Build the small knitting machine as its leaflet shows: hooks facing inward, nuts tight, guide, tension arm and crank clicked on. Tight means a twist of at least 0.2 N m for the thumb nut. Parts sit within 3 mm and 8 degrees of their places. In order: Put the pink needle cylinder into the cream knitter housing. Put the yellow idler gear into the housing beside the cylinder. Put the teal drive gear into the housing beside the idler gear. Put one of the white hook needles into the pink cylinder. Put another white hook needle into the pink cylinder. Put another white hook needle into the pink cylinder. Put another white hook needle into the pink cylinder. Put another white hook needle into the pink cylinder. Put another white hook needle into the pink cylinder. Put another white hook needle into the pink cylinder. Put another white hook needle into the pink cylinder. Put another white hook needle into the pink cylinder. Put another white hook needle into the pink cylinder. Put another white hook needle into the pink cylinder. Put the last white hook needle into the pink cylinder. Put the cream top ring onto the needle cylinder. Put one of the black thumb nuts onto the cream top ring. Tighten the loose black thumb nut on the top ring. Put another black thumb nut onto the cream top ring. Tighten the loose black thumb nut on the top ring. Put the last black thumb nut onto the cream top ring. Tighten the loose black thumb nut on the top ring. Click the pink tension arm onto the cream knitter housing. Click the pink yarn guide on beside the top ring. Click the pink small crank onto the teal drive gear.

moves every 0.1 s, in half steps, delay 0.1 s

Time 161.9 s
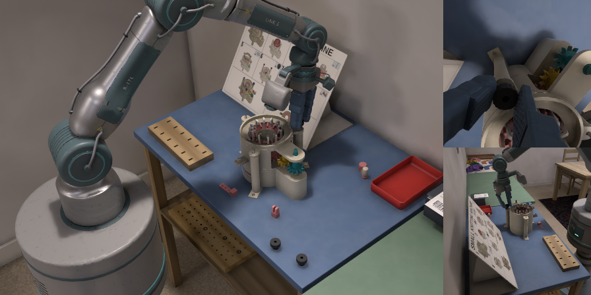C539 R532756575487598488433482428024e464645548

R492498513500620500500
R496498515500620500500
R498498514502620500500
R502498514502622498500
R506498513500622500500
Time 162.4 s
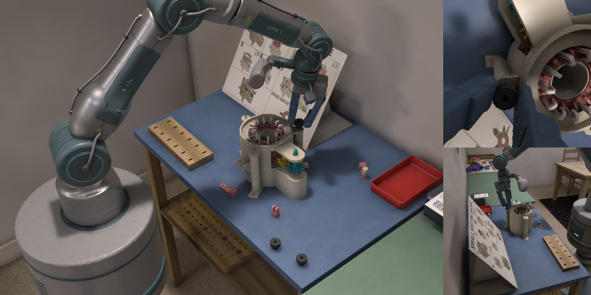C539 R532756579483598507406482528024e465645545

R508498511500620500500
R509498509500620500500
R511498506500620500500
R512498502500620498500
R512498498500618498500
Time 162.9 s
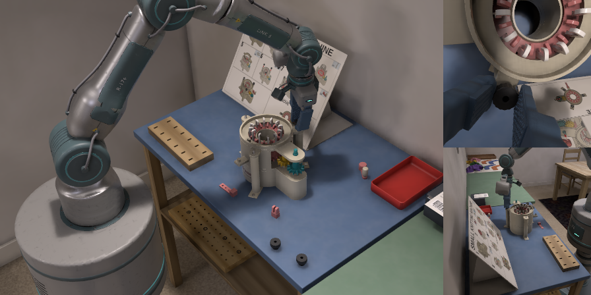C539 R534756581499598518484482597024e461641541

R512498496500616498500
R511498492502612500500
R509498491502608500500
R506498489500606500500
R504498487500606498500
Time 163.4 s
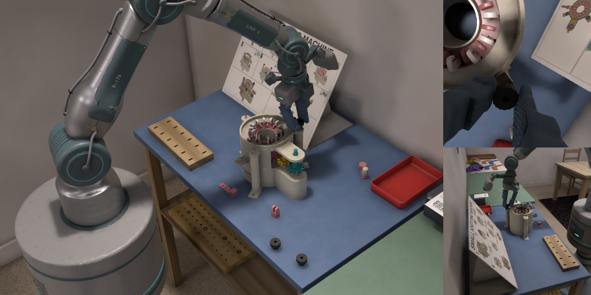C539 R538756580515598511575481563024e456637542

R502498488500606498500
R500498486502606500500
R498498486502610500500
R494498487500610498500
R492498487500600498500
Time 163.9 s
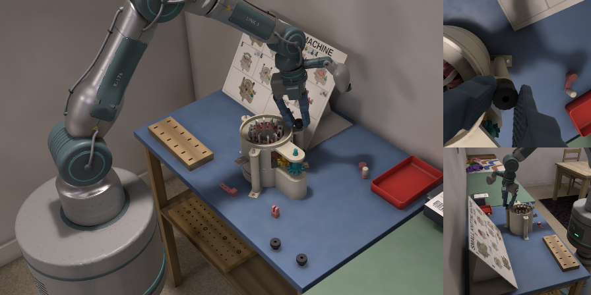C539 R538756577518598494594481471024e455638545

R493498491500580500500
R495498495500544500500
hold
R498498498
hold
R498498498500502500510
R499498496500502500508
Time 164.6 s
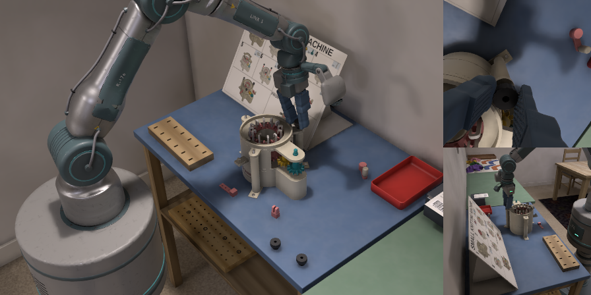C539 R537756575513598487571482432024e457640547

R503498495500494500500
R506496501500464498500
R505496509502432498500
R502496514502406500500
R502496516502392500500
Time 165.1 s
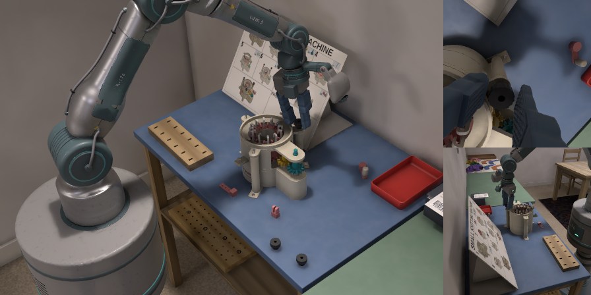C539 R539756575516598491585481451032e457639546

R500496516502388500500
R496496515502390500500
R494498515500390498500
R490498514500390498500
R486498512500388500500
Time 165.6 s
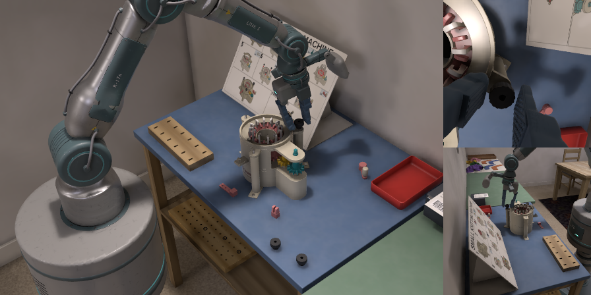C539 R539755580517598508587481545032e456637543

R483498509502386502500
R483498507502384502500
R482496503500380500500
R480496499500378500500
R479498497500378502500
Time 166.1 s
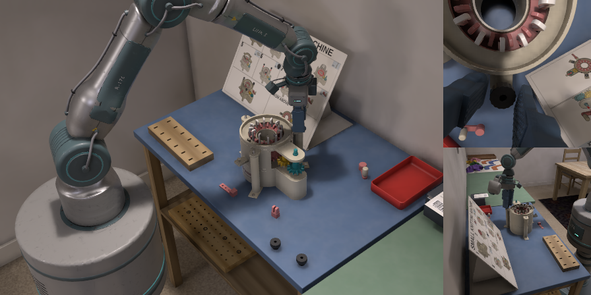C539 R535756582502598518503482598032e459639541

R481498493500380502500
R484498488500380500500
R485498484498380500500
R489498483498378500500
R493498483498378500500
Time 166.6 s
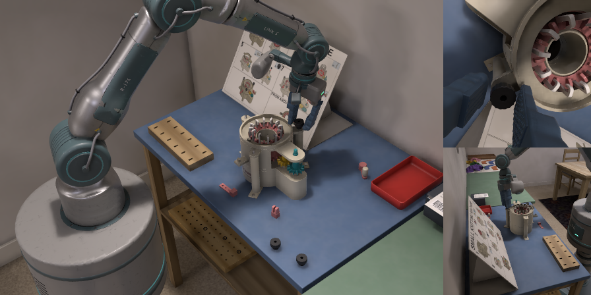C539 R531756580486598511419482556032e464643544

R497498482498380500500
R502496484498380500500
R506498483498380500500
R510498484498380500500
R510498488500380500500
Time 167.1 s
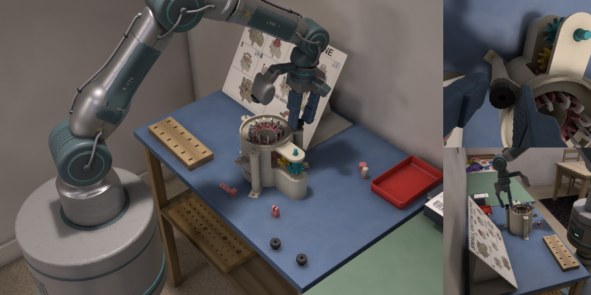C539 R531756575485598492414483451032e464645547

R513496494500380498500
R516496496500380498500
R514496498498388498500
R512498502498404498500
R507498505500434498485
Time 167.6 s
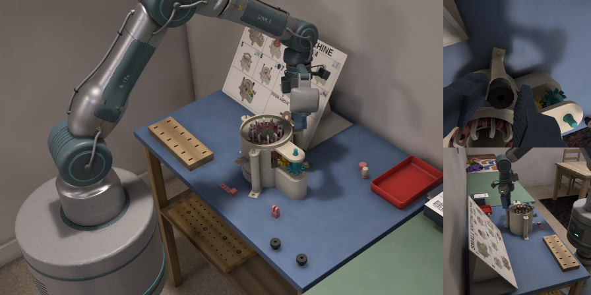C539 R535756573503598482515482403032e460642548

R499498506
R494498503500512500500
R492496499500548500500
R490496498502580500500
R486496498502606498500
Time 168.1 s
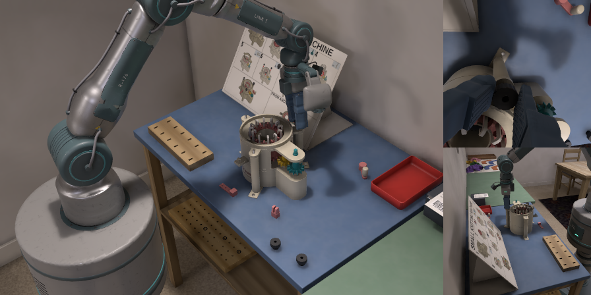C539 R536756574505598482528482406024e460642549

R484496500500618500500
R484496504500622500490
R485496506500622500500
R487496510502622500500
R490496512502620500500
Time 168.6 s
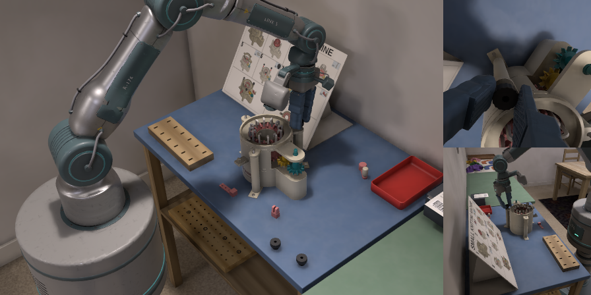C539 R532756575488598487432482428024e464645548

R494496513502620500500
R496496513502622500500
R500496514502622500500
R502496512500620500500
R506496511500620500500
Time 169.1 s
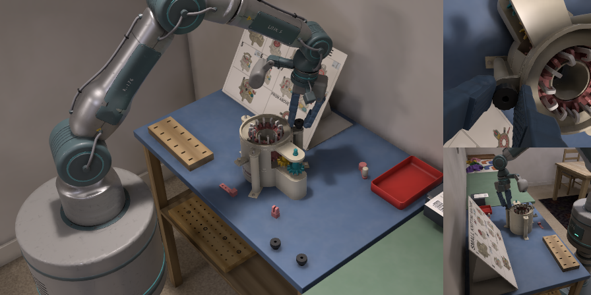C539 R531756578483598504403482518024e465645544

R507496509500622500500
R509496507500622498500
R511496504500620498500
R512496500500620500500
R512496498500620500500
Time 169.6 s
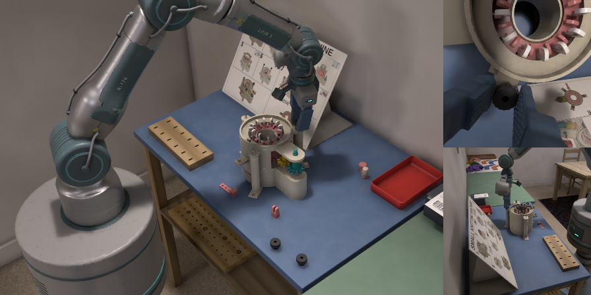C539 R534756581496598517474482595024e461640541

R511496494500618498500
R509496493500614498500
R507496491500610498500
R506496489500606500500
R504496487502604500500
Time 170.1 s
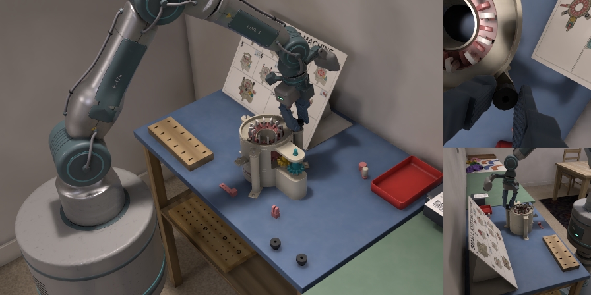C539 R538756580515598511578481560024e456637542

R502496488502606498500
R498496486500610500500
R496496486500612500500
R494496487500604498500
R492496489500590498500
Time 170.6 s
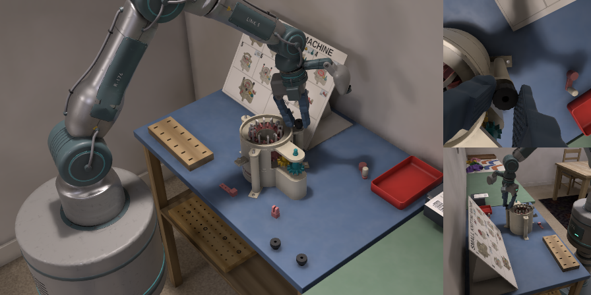C539 R538756576517598494593482468024e456638546

R495496493500558500500
R497496496500524500500
hold
hold
R502496498500500500510
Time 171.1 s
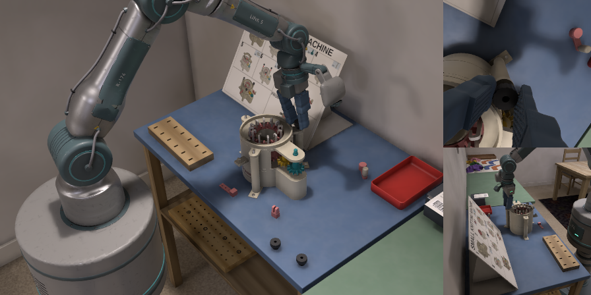C539 R537756575513598487570482431024e457640547

R503494495500494500508
R506494499500466498500
R509496503500436500500
R504498512500408500500
R502498516500392500500
R498496516502388500500
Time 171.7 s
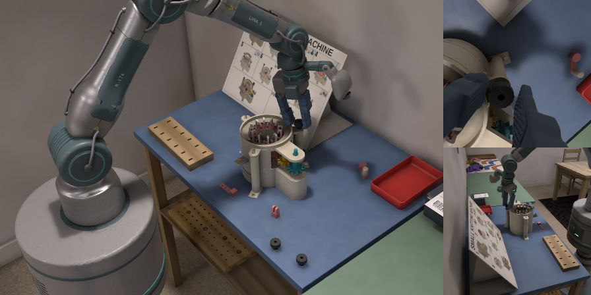C539 R539756576517598493592482465032e456639546

R496498517502390500500
R494498515502390500500
R488498514500390500500
R486498512500388500500
R483498511502386500500
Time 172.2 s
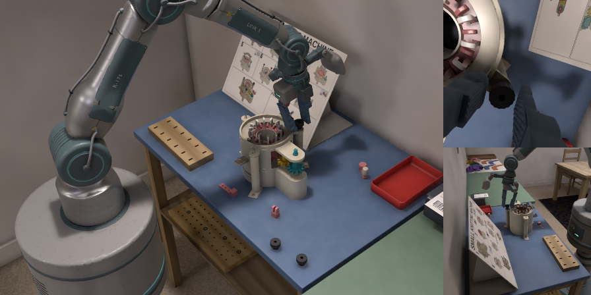C539 R538756580515598511578482560032e456638542

R483498507502384500500
R482496503500380500500
R480496499500378502500
R479498497500378502500
R481498493500380500500
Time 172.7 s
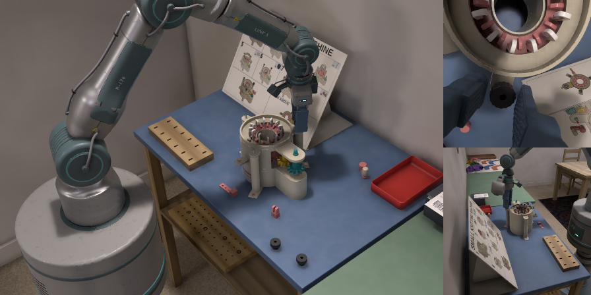C539 R534756582498598518484482597032e460640542

R484498488500380500500
R486498486498380500500
R489498483498378500500
R491498483498378500500
R497498482498380500500
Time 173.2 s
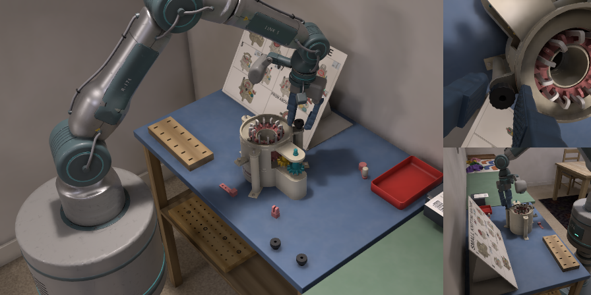C539 R531756579484599506405483528032e464644544

R501496482498380500500
R506496483498380500500
R508498485498380500500
R510498488498380500500
R513498492498378498500
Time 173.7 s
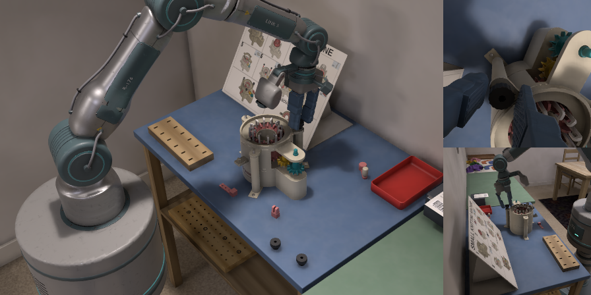C539 R532756574488598487433483428032e464645548

R516496496500378498500
R514496500500388498500
R512496502500404498500
R509498505500432498485
R501498506500466498500
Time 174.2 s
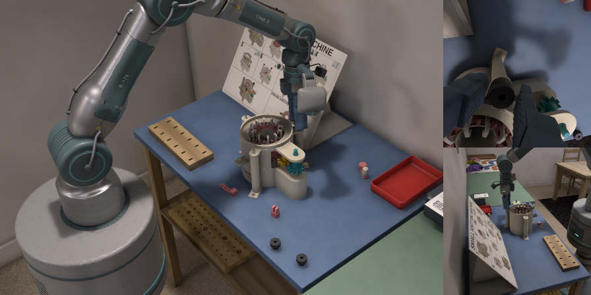C539 R536756573506598483529482406032e460642548

R495498505500506500500
R491496497500546500500
R487496496500578500500
R486496498502602500500
R484496500502616500490
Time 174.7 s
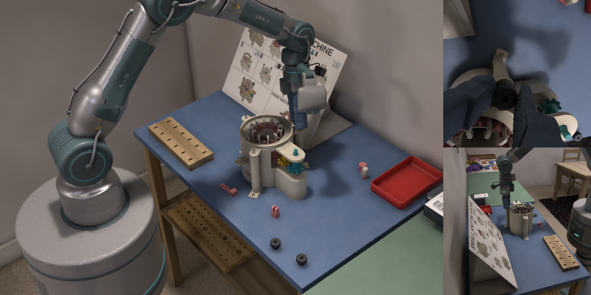C539 R536756574505598482522482404025e460643549

R482496505500622500500
R485496506500622500500
R487496510500620500500
R490496512502620500500
R492496513502620500500
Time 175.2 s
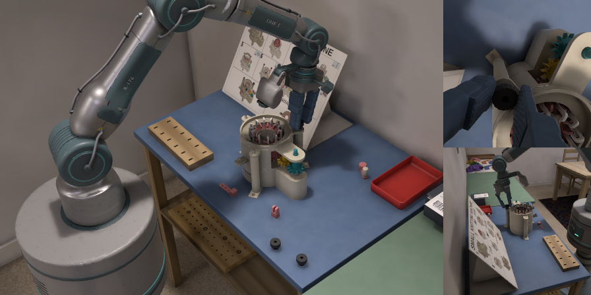C539 R532756575487598488426482435024e465646548

R496496515502622500500
R498496514500622500500
R502496514500620500500
R506496513500620500500
R508496511500620498500
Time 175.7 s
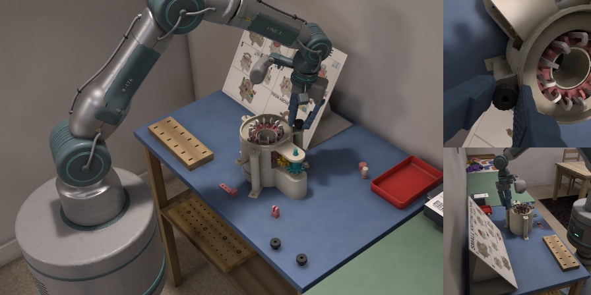C539 R532756579484598509414482547024e465644544

R511496508500620498500
R513496504500620500500
R512496502500622498500
R514496498500620498500
R511496494500618498500
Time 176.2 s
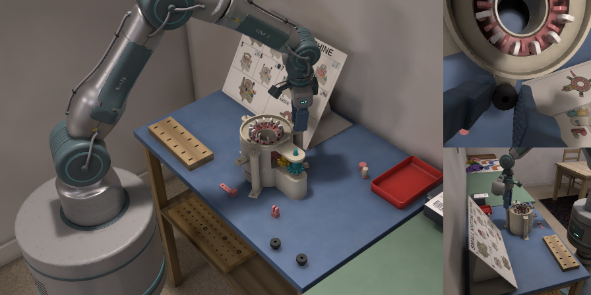C539 R535756581501598518505482598024e460640541

R511496492500614500500
R509496491502610500500
R506496489500606500500
R504496487500604498500
R502496486500606498500
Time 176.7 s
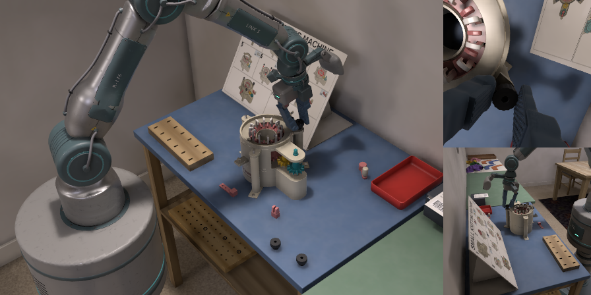C539 R538756579516598509587482546024e456637543

R500496486500608500500
R496496484500612500500
R494496487500606498500
R492496489500592498500
R495496493500562498500
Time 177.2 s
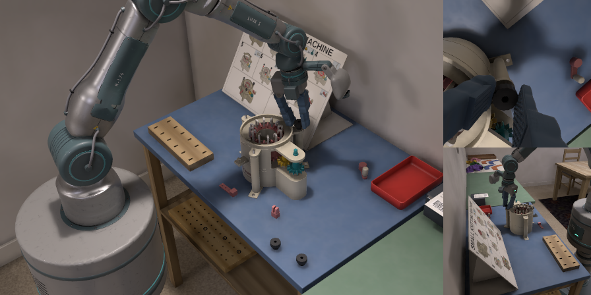C539 R538756576516598491586482453024e456639546

R495496495500528498500
hold
R498496498
R498496498500498500510
R499496496500498500508
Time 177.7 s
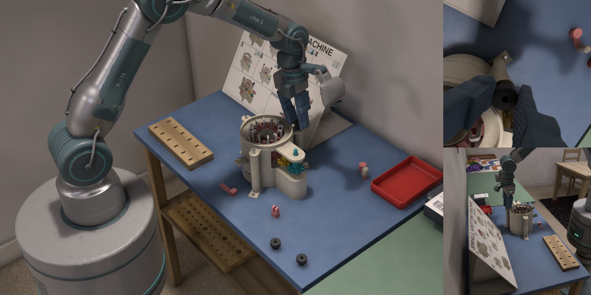C539 R537756575513598488570482431024e457640547

R501496496
R502496500500480500500
R505498505500448500500
R503498510500418500500
R502498514500398500500
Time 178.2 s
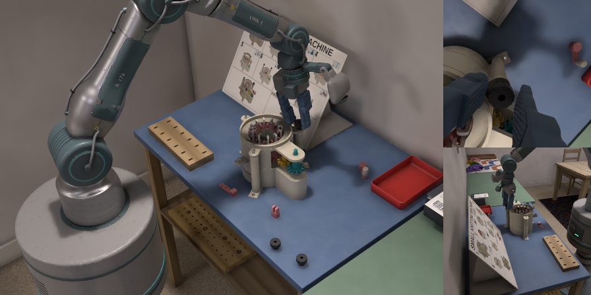C539 R539756575516598491585482450032e457639546

R500496516500390498500
R498496514500388498500
R496496515502388500500
R492498513502390500500
R488498514502390500500
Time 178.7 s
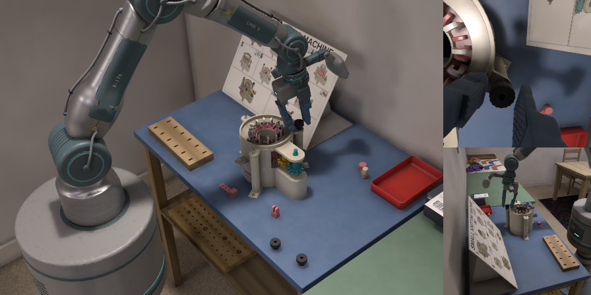C539 R539756579517598506591481536033e456637543

R483498511500388500500
R483498509500384500500
R482498505500382500500
R480496501500380502500
R479496497500378502500
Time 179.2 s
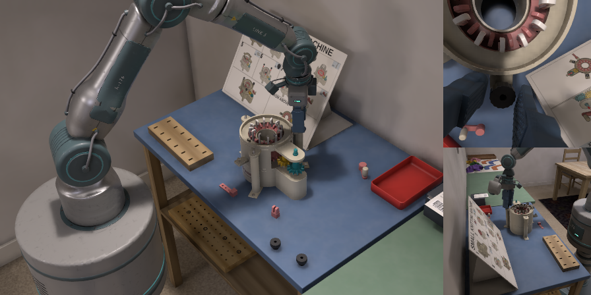C539 R535756582502598518504482598033e459639541

R481498495500378502500
R482498491500378500500
R484498488500380500500
R487498484498380500500
R491498483498380500500
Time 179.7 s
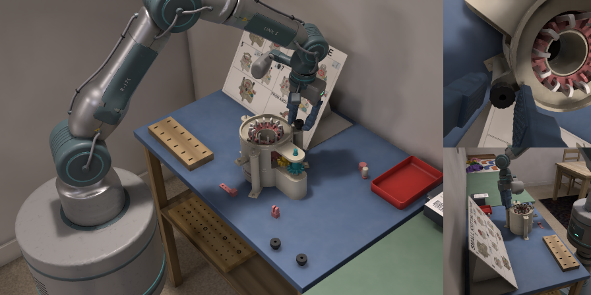C539 R531756580485598509413483546033e463643543

R495498482498378500500
R499496482498378500500
R504496483498380500500
R506498485498380500500
R510498486498380500500
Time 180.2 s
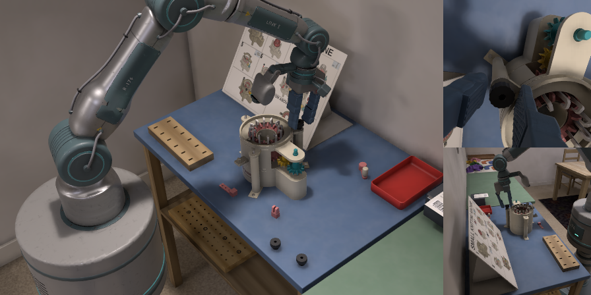C539 R531756575486598490420483442033e464645547

R513498490498380498500
R515498494500380498500
R516496498500382498500
R514496500500396498500
R509496505500418498484
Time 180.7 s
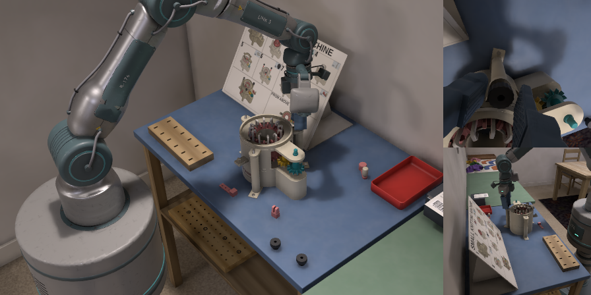C539 R536756573503598483515482403033e461643548

R503498506500454498500
R497500505500490500500
R492498501500530500500
R491496497500564500500
R488496498500594500500
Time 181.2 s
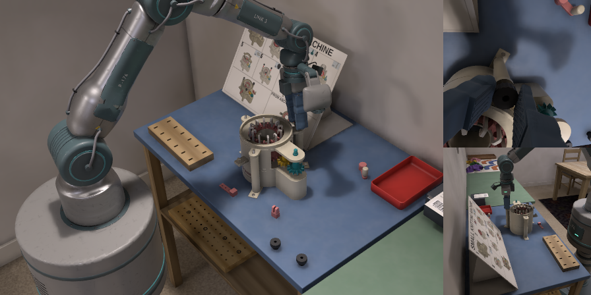C539 R536756574506598483528482406024e459642548

R486496498502614500500
R484496502502622500490
R484496504500622500500
R487496508500622500500
R489496510500622500500
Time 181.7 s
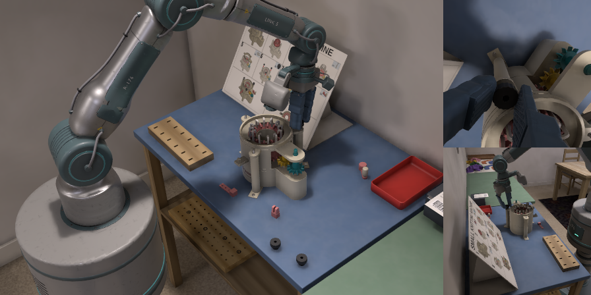C539 R532756575488598487433482428024e464645549

R492496511502622500500
R494496513502622500500
R498496512500622500500
R500496512500622500500
R504496512500622498500
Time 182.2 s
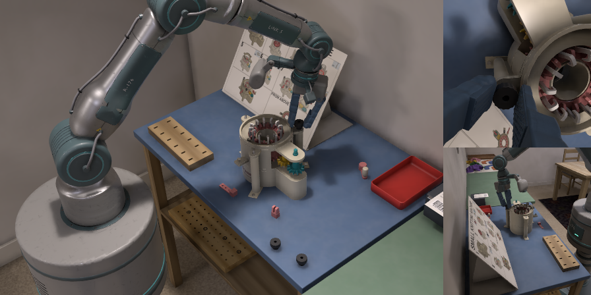C539 R531756578482598503403482518024e465645545

R506496511500622498500
R509496509500622500500
R511496506502622500500
R510496502500620498500
R512496500500620498500
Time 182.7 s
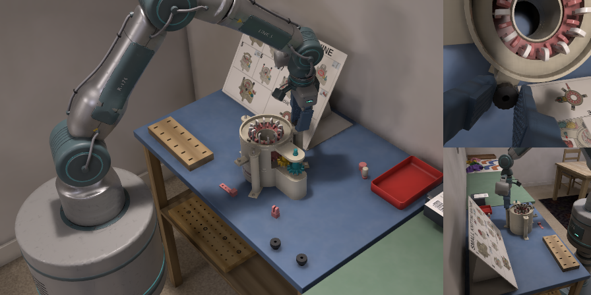C539 R534756581497598518485482597024e461641542

R512496496500618498500
R511496494500616500500
R509496493502612500500
R507496491502608498500
R504496489500606498500
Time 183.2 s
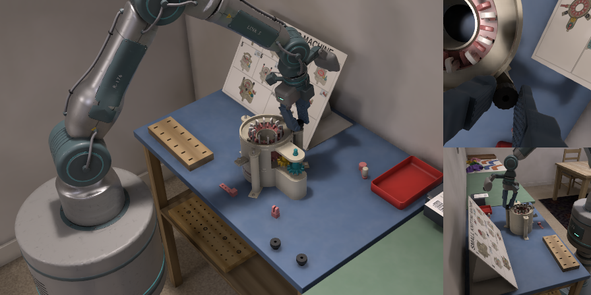C539 R538756580515598511577482561024e456638542

R502496488500606498500
R500496488500608500500
R498496486500610500500
R496496486500608498500
R494496489500598498500
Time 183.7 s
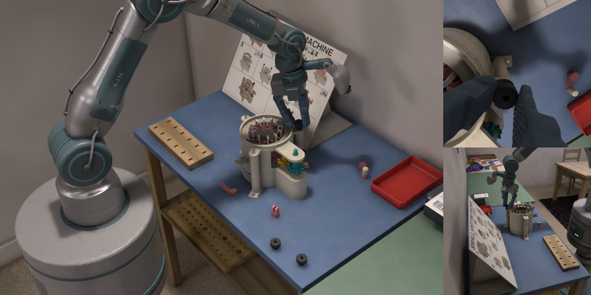C539 R538756577518598496596482478024e456638545

R495496491500576498500
R495496495500542498500
hold
hold
R502496498500500500510
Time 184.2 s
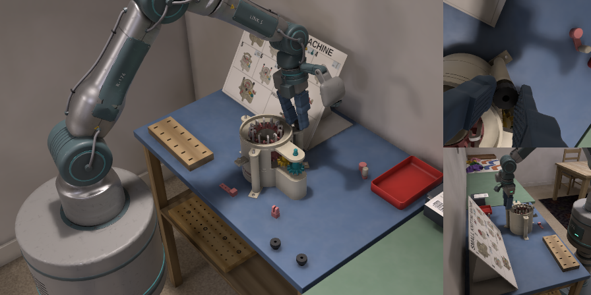C539 R537756575513598488570482431024e457640547

R503494495500496500508
R506494497500472498500
R505498503500444500500
R504498512500418500500
R502498514500402500500
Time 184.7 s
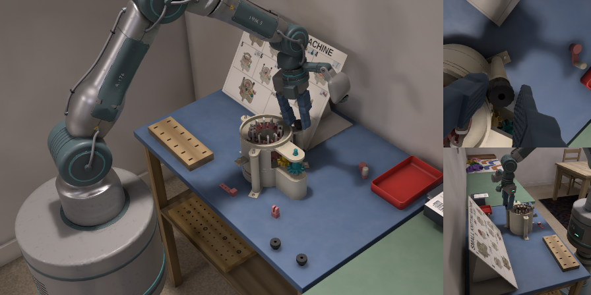C539 R538756575516598490582482446032e457639546

R500496514500396500500
R498496514502394500500
R494498515502394500500
R490498514502394500500
R488498512500394500500
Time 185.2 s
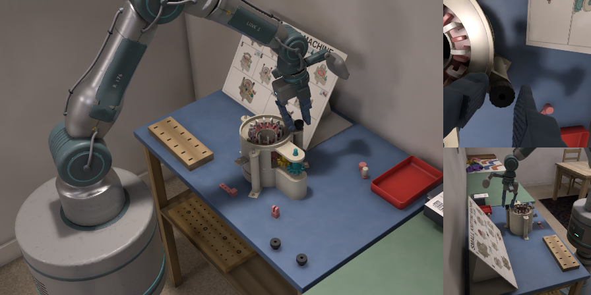C539 R539756579517598508588482544032e456638543

R487498510500394500500
R485498510502394500500
R485496506502396500500
R482498503500396500500
R482498499500396500500
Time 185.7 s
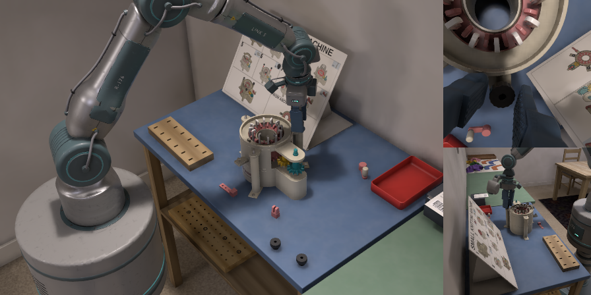C539 R536756582504598518514482597032e458639541

R484498498500408502500
R487498496500428502468
R493498495500460500500
R499498494500490500500
R502498498500530500500
